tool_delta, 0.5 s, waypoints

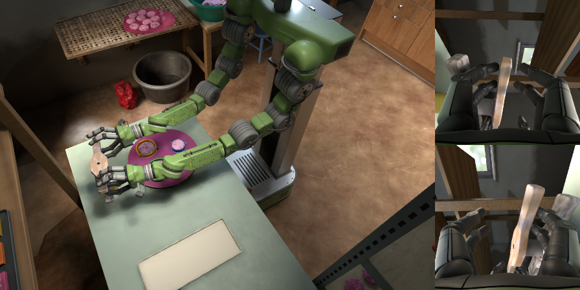R -470 886 652, -90 0 -44, 0 100 0, 80, tips 18 -45 147, 18 51 146, -18 51 147, -18 -43 146. L -406 887 489, -96 0 -28, 0 -100 0, 32, tips 19 27 144, 18 -22 143, -18 -25 145, -18 20 143. Base. Camera 1071, 0 80 60, 100 0 0

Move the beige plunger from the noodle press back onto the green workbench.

R501499500500499501457t500519497i500467496m500468496r500532494 L500503499500501501528t500511502i500484503m500480502r500518503 B501500500
